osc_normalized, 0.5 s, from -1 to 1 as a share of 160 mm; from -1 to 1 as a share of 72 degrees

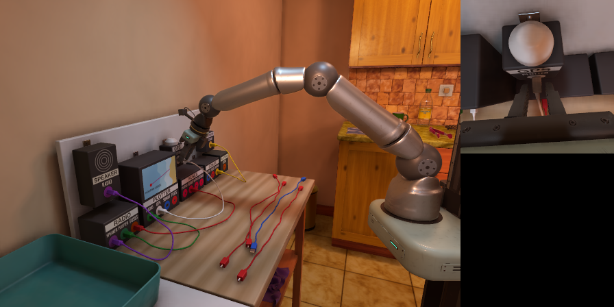R 774 -191 157, 48 -20 -86, -38 -93 0, 26. Base. Camera 569 856 454, 3 -96 -26, -100 -3 -1

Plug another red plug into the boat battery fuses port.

[-0.429, -0.132, 0.257, 0.000, 0.007, -0.114, 0.44, 0.000, 0.000, 0.000]
